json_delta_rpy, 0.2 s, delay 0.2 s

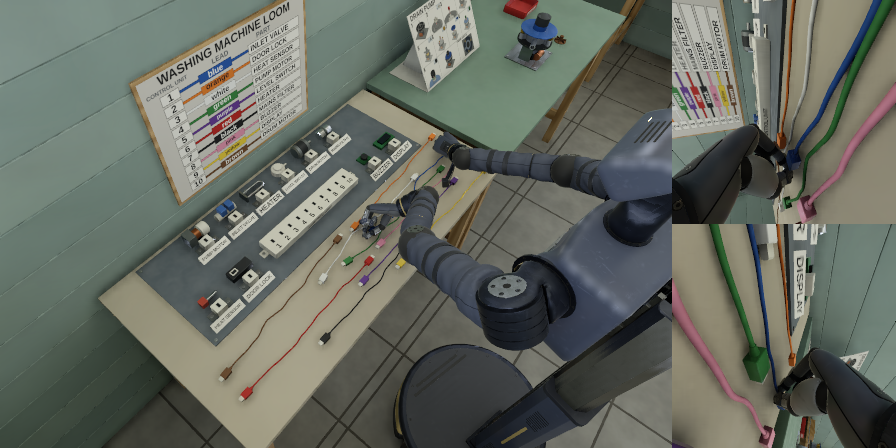R 691 -374 12, 20 -74 -64, 97 26 0, 0, tips 15 40 125, 16 54 126, 6 43 73, -10 40 65, -21 39 58. L 569 104 13, -19 74 -64, -97 -25 -1, 0, tips 15 -41 122, 18 -50 124, 6 -43 69, -10 -40 61, -21 -40 55. Base. Camera -16 679 1194, 46 -36 -81, -58 -81 3

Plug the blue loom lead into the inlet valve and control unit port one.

{"right": {"thumb": {"thumb_x": 0.0, "thumb_y": 1.4, "thumb_z": -1.1}, "index": {"index_x": 0.5, "index_y": -1.1, "index_z": -1.0}, "middle": {"middle_x": 0.0, "middle_y": 0.0, "middle_z": -2.0}, "ring": {"ring_x": 0.0, "ring_y": 0.0, "ring_z": -1.1}, "little": {"little_x": 0.1, "little_y": 0.0, "little_z": -1.2}}, "left": {"thumb": {"thumb_x": -0.7, "thumb_y": 4.9, "thumb_z": 3.6}, "index": {"index_x": -1.5, "index_y": -9.3, "index_z": 3.8}, "middle": {"middle_x": 0.0, "middle_y": 0.0, "middle_z": 6.1}, "ring": {"ring_x": 0.1, "ring_y": 0.1, "ring_z": 5.9}, "little": {"little_x": -0.5, "little_y": 1.2, "little_z": 4.7}}}
